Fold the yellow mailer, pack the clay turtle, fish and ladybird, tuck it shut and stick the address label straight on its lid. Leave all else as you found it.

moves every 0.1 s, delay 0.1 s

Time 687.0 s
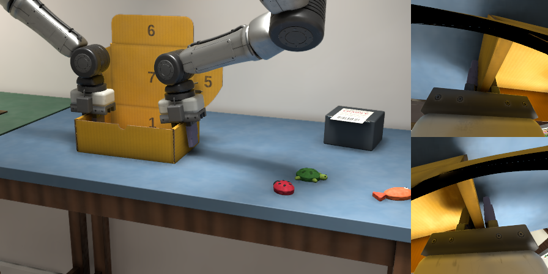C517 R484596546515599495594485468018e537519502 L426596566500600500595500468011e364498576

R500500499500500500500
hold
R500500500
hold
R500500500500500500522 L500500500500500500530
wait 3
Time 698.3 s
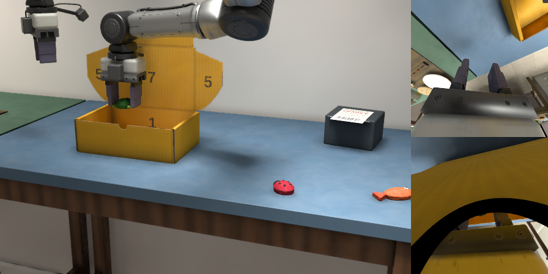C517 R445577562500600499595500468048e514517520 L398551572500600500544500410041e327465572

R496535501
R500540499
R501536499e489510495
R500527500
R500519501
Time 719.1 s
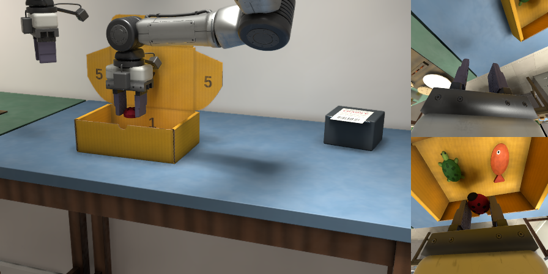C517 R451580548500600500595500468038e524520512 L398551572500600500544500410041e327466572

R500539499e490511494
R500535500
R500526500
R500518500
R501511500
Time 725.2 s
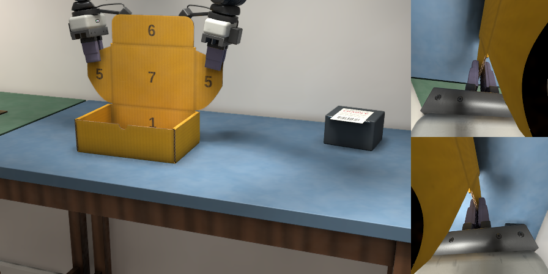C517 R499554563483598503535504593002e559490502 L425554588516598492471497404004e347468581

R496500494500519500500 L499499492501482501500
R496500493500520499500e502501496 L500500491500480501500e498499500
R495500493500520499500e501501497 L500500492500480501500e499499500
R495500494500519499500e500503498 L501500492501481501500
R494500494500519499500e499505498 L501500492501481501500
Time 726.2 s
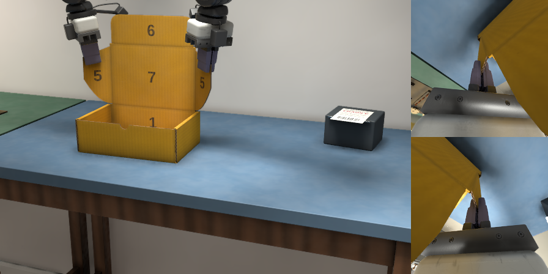C517 R494554557490599513586502551002e559493498 L425554580516599505538498407002e345471580

R492500497500519500500 L504500494501481500500
R492500498500520500500 L505500493501480500500
R492500498500520500500 L505500493500481500500
R492500498500519500500 L506500494500481500500
R492500499500519500500 L506500495500481500500e509504502
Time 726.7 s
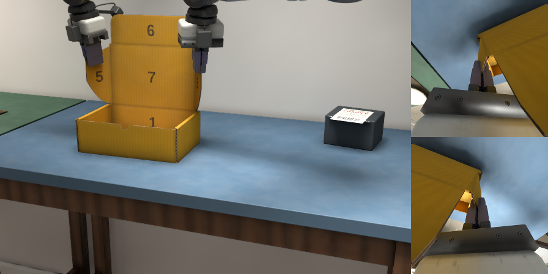C517 R490554556496599516598501518002e556498499 L427554577513599511567499426002e347475580

R492500500500519500500 L506500495500481500500e510504502
R492500500500519500500 L506500495500481500500
R492500501500519499500 L507500496501481500500
R492500501500519500500e491506507 L507500496501481500500
R493500502500517500500 L506500497500483500500
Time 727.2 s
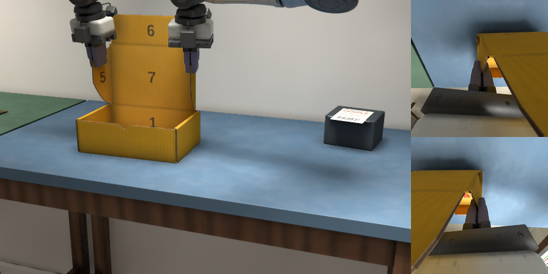C517 R486554556503599516599500483002e552503501 L430554574508599515589500454002e352478580

R494500501500514500500 L506501498500486500500
R496501501500510500500 L504501498500490500500
R497500501500506500500 L503500499500493500500
R499500501500503500500
L501500500500499500500
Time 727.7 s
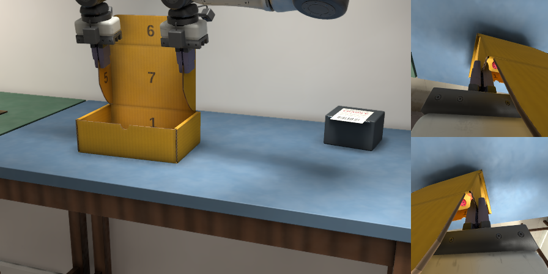C517 R484554556507599516592500461002e549505504 L432554573504598517597500475002e355481581

hold
hold
R500500500500499500540 L500500500500502500540
R501500500500497500540 L499500500500503500540
R501500499500495500540 L498500500500505500540
R502500499500493500540 L498500500500506500540
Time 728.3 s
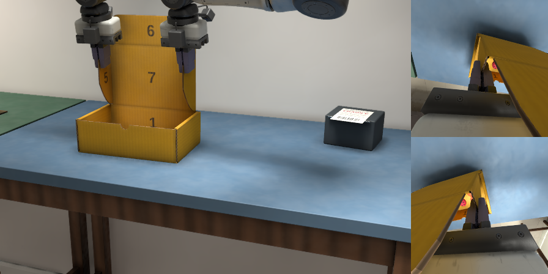C517 R484554556507599516593500462002e549505504 L432554573505599517597500474008e355481581

R504499499500489500540 L496499501500511500540
R506496498500484500540 L494496502500516500540
R506489496500484500540 L493489501500517500540e490484501
R505480495500486500540 L493480500500514500533
R503469495500489500535 L494469498500511500500
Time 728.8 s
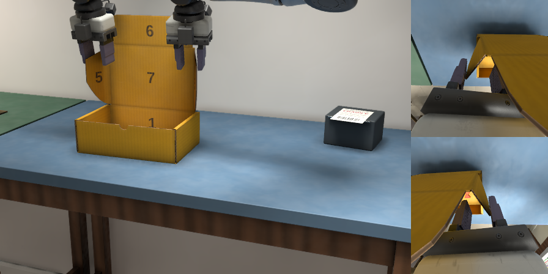C517 R486551555503599517599500484041e552502502 L430551574508598515588500452052e351478580

R503464494499492500500e512478501 L493464497500508500500
R505473494499496502500 L492473498498503500500
R509487495498501503500 L491487501496499499500
R511498494496505505500 L489497502494495498500
R513501494495507506500 L486501503493493497500
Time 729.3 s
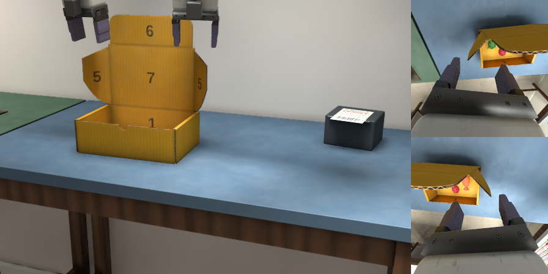C517 R489539552498599515600503492072e558494500 L426539573511599511584497446072e344469580

R515502494495509508500 L484502505491491497500
R517502494494510509500 L483502505490490497500
R517502493493511510500 L482502505488489497500
R517501493492512511500 L483501505488488496500
R516501494492513511500 L483501505487487496500
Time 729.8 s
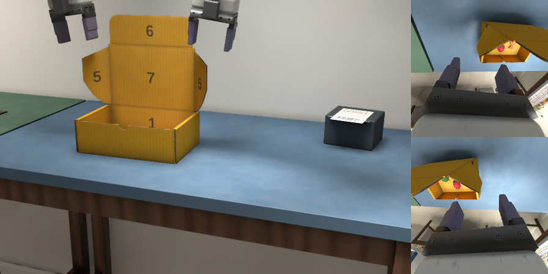C517 R498540549484599506595517474072e563493491 L417540576516599495592484463072e333470575

R516502494492513511500 L484502505487487496500
R514502495492513511500 L485502505487487496500
R513502496492513511500 L487502504487488496500e486500491
R511502497492512510500 L489502503487488496500
R508502498493511510500 L492502503488488497500
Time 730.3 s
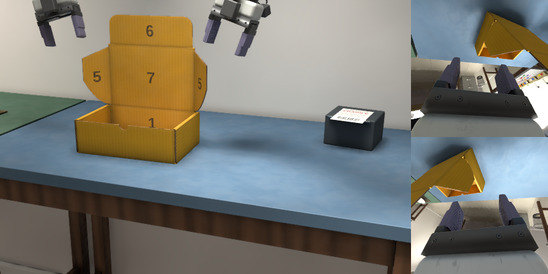C517 R505541546465594497581529450072e568493481 L409540578526594477595471490072e323471569

R504502500493511509500 L497503502489489497500
R501503501493511509500 L501503502489490497500
R499504504493511509500 L503504502489490497500
R498505504493511509500 L503504502489489497500
R498505504493511510500 L503505502489489496500
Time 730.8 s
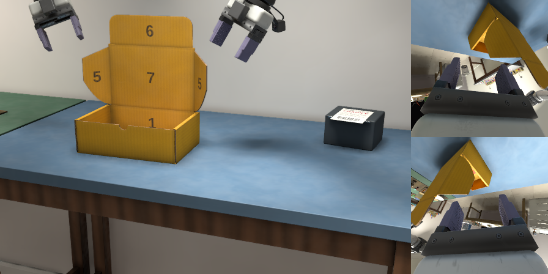C517 R507542547449586494564533431072e568495477 L409542579537586465593466516072e320473567

R499505504493511510500 L504505503489489496500
R499506505493511510500 L504506503488488496500
R499505506493511510500 L505506503488488497500
R499506506493512510500 L504506504488488497500
R499506507493512510500 L505506505488488496500
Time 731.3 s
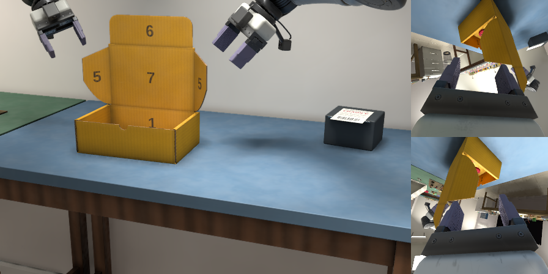C517 R506545549433574496542533416072e567499476 L411545581551575457585467542072e320478566

R499507507493513511500 L505506505488488496500
R499507507492513511500 L505507505488488496500
R499507507492513511500e497507498 L506507505487487496500
R498507508492512511500 L506507506487487495500
R498508509492513511500 L507507506487487495500e504511499
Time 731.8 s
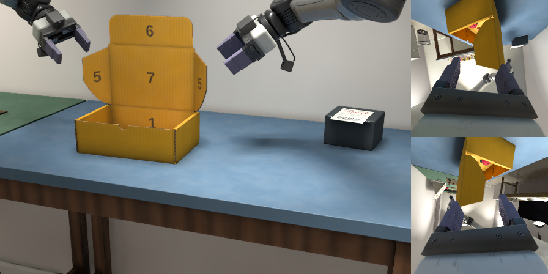C517 R505548553421561503518527405072e565504475 L413548583564562455572473564072e321484565

R498508509492513511500 L507508506487487496500
R499508509492513511500 L507508507486487496500
R499508510493513512500 L507508507486487496500e502522492
R498508510492514512500 L508508507487487496500e501527488
R498508510492514512500 L508509506487486496500e501529487
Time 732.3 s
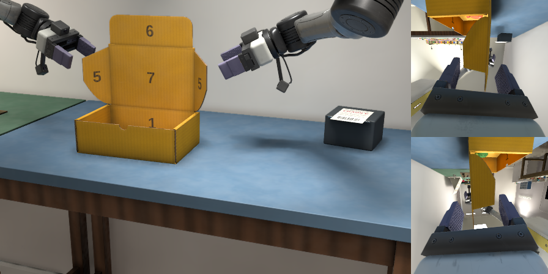C517 R504552558411543516488512401072e561509474 L417552587580544459550488586072e323491563

R498508509493512510500 L507508507488487496500e502525488
R498507508494510509500 L506507506490489496500e502521489
R499504507495508506500 L505504504492493497500e502515492
R499504504497505504500 L503504503495495498500e502511495
R499501502499502502500 Le501505497
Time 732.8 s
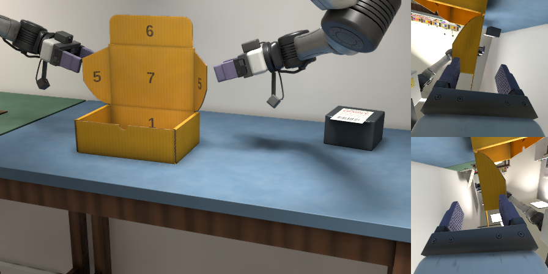C517 R504556562410532528470498405072e558515472 L420556590589532467534502594072e324503557

R499500501
hold
L501500500
hold
hold
R489500503500499500481 L509500492500499500481e500507495
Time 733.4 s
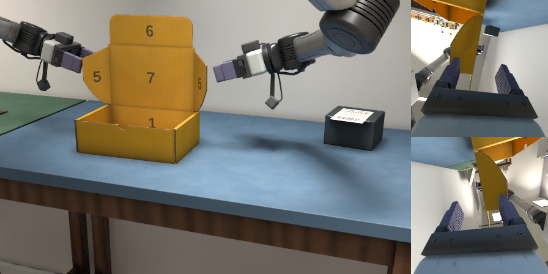C517 R503556562409531529468496405072e557516472 L421556590590531469532503595072e324505557

R479500506500498500500 L518500485500497500500e500511493
R474500506500498500500 L522500482
R477500505 L520499487
R479499504500499500500 L520499490
R480500503 L519500491
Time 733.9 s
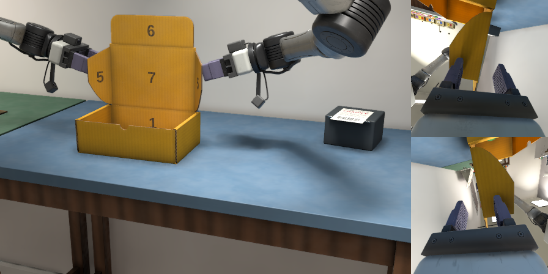C517 R494556565409531527470496405053e555518476 L428556584591531471529503596057e325508555

R481500503 L517500492
R483500502 L514500493
R489500501 L509500496
hold
L501500500
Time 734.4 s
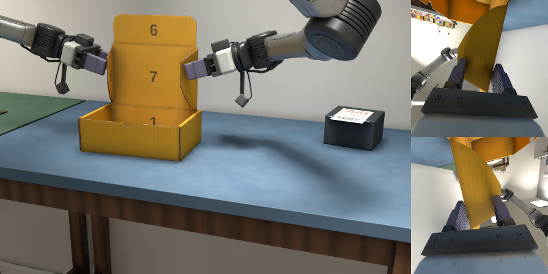C517 R486556566409531526471496404053e552519479 L436556580591531471529503596053e329510556

hold
R499500501500500500460 L502500500500500500479
R492500503500500500460 L509500498
R485500505500501500460 L516500496
R483500505 L517500495
R486500505 L514500495
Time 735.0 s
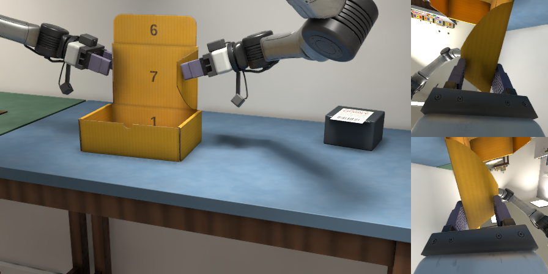C517 R483556567409531526471496404053e551520480 L439556580591531471529503596049e331511557

R492500503500500500460 L509500496
R497500503500500500465
R500500502 L500500499
R500500502 L499500499
R501500503 L499500498
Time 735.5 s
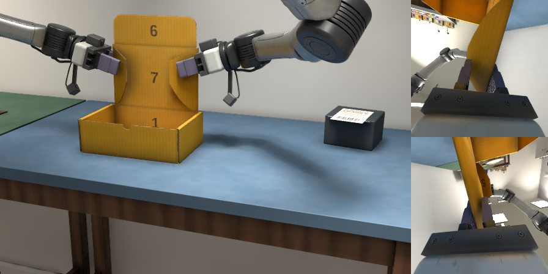C517 R479556569409531527471496404010e549521482 L443556578591531471530503595032e333512558

R502500504 L499500497
hold
hold
hold
hold
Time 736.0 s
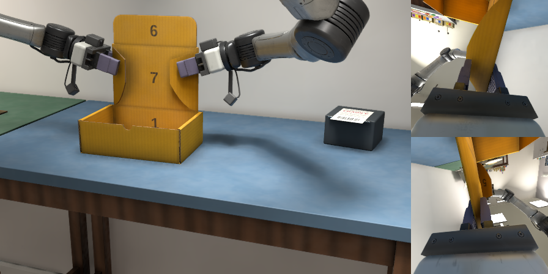C517 R479556569408531525473496404008e549521483 L443556577591531471529503596033e333512557

R499501495507502498500 L498502493507500498500
R497501489515502496500e506502483 L496503486515500496500
R496502484518502494500e506504478 L494505481519500495500
R496503484518502495500e503506477 L494506482519500494500
R496504485519502495500 L495507483519500494500
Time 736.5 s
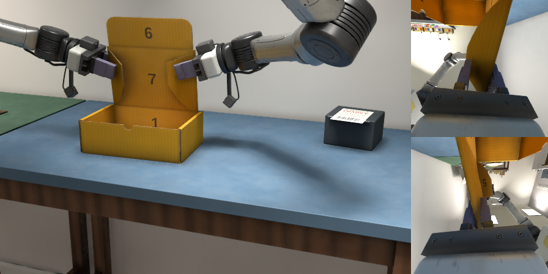C517 R478557564410531531473518405008e550522478 L441557573592531478529482594033e329513554

R496505485519502495500 L495508483519500494500
R496507486519502495500 L495509484519500494500
R496508487519502495500 L495510485519500494500
R497509487519502495500 L495511485519500494500
R497510487518502495500 L496512486519500494500
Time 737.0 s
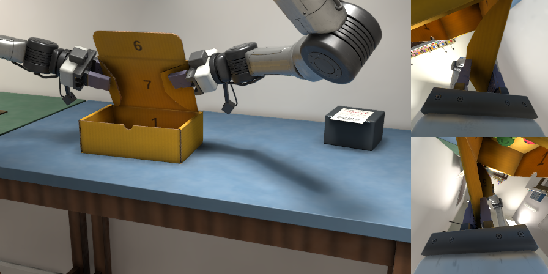C517 R475560556413527541477551417008e549527467 L439561565596527488525449582033e324520543

R497511488518502495500 L496513487519500494500
R497511489518502496500 L496513488519500494500e499518472
R497511491517502496500 L496513490517500495500e501516474
R498510493514502497500 L497512492514500496500
R499507495510502498500 L498509494510500497500
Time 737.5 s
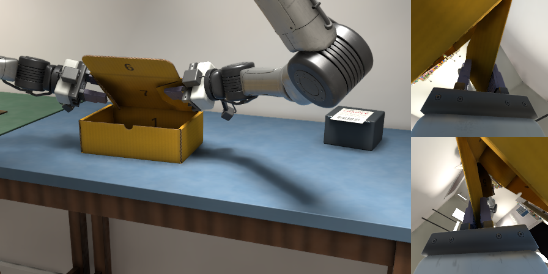C517 R474565551415522548482575436008e543534455 L438567560598521495519425564033e323529529

R499504497507502499500 L499506496507500498500
R500502499 L499503498504500499500
hold
hold
R500500501500502501517
hold
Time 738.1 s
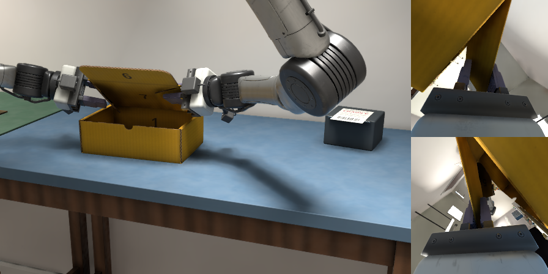C517 R473567549416519551485582444008e539536452 L437569558598518497517418555033e324532523

hold
hold
hold
hold
R500499499
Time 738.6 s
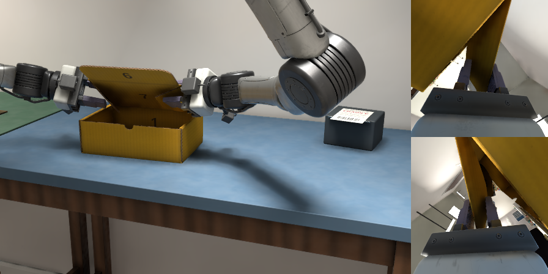C517 R473567549417519552484582444025e539537451 L437569558598518497517418555033e324532523

R506498495 L500501499
R514496490
R524495485
R529494482 L500501499
R528491482500499499500
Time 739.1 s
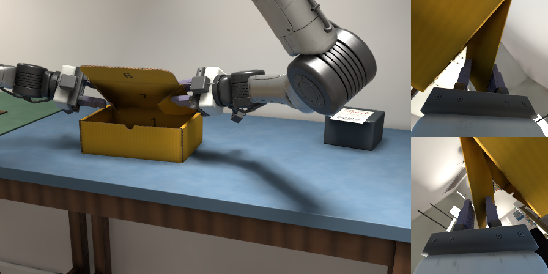C517 R480566545417519552483581444025e542534447 L437569558598518497517418555033e324533523

R521486483500498497500
R514480487499496493500e528473495
R510475489499494489500
R508470490498492486500
R506469489498492484500
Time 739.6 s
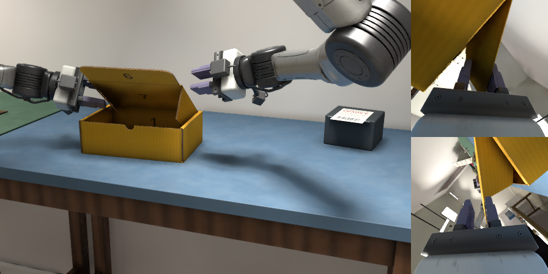C517 R489556537416529546497582443025e554523442 L437569558598518497517418555033e324533523

R504470490498491483500
R503473490498491483500
R499479491497491483500
R495486491497492484500
R490491493498492485500
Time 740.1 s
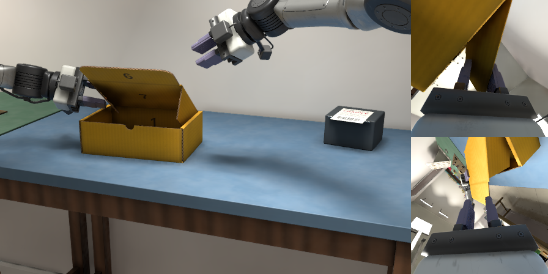C517 R491542532424556532531575442025e567505447 L437569558598518497517418555033e324533523

R486494494498492485500
R481495495498492485500
R478495496498492485500
R477495496498492485500
R476496497498492485500
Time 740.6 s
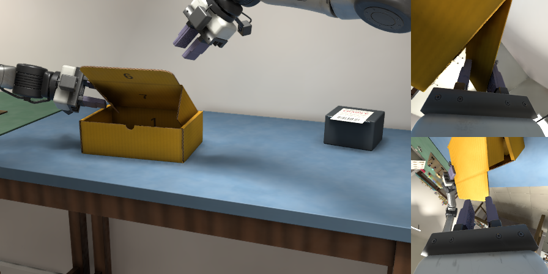C517 R482539529438576520558561446025e567506458 L437569558598518497517418555033e324533523

R475497497498492485500
R474498498497493485500
R473499499498493484500
R472501500498492484500
R470504501498491484500
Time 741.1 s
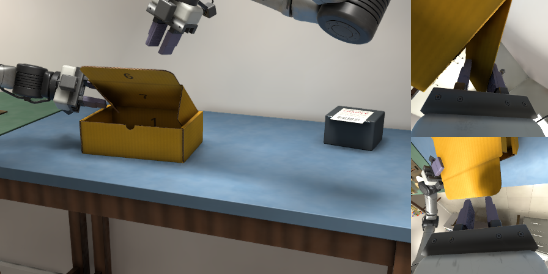C517 R468538528460591510579539453025e557513480 L437569558598518497517418555033e324533523

R467507503497492484500
R465508504498492484500e456505552
R464509504498492484500e454500550
R467509504498492485500e458491548
R470508504498493487500e464482544
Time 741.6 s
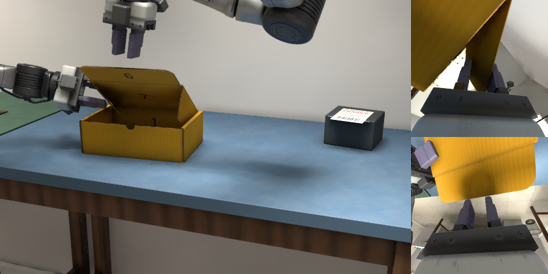C517 R451542530487599502593512465025e536516507 L437569558598518497517418555033e324533523

R479506503498495491500e474481533
R487504502499497494500e483486521
R494502500e492494510
hold
hold
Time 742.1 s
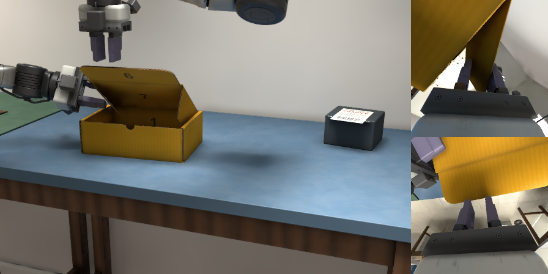C517 R443544531500600500596500471025e523509522 L437569558598518497517418555033e324533523

hold
R500502500500500500540 L501498501500500500490
R500503500500500500540 L501496503500500500490
R500503500500500500540 L501495503500500500490
R500504500500500500540 L501496503
R500505500500500500540 L500497502500500500490
